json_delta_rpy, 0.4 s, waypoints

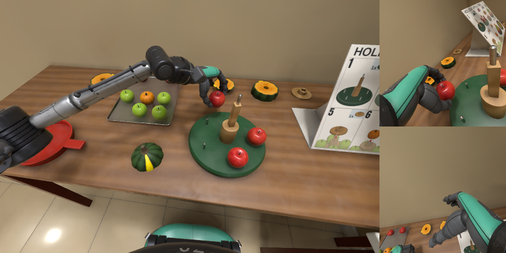R 517 -350 449, 33 71 -62, 91 -40 2, 96, tips 15 -12 123, 21 106 124, 4 106 125, -13 107 122, -28 104 102. L 519 -53 109, 1 -38 -93, -72 64 -27, 47, tips 15 -14 124, 23 -76 126, 6 -76 125, -10 -42 56, -22 -41 51. Base. Head 4 44. Camera 134 6 432, 62 5 -78, 7 -100 -1

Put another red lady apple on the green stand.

{"right": {"position": {"x": -0.2, "y": -0.1, "z": 0.1}}, "left": {"position": {"x": -25.1, "y": -61.8, "z": -7.5}, "rotation": {"roll": -0.2, "pitch": -0.1, "yaw": -15.3}, "grip": 0.33, "thumb": {"thumb_x": 1.5, "thumb_y": -14.9, "thumb_z": -1.9}, "index": {"index_x": -0.8, "index_y": 8.3, "index_z": -1.2}, "middle": {"middle_x": 0.2, "middle_y": 7.9, "middle_z": -1.9}, "ring": {"ring_x": -0.2, "ring_y": -0.2, "ring_z": -0.4}, "little": {"little_x": 0.8, "little_y": 0.1, "little_z": 0.1}}, "base": {"forward": 0.1, "left": -0.1, "turn_left": 0.0}}
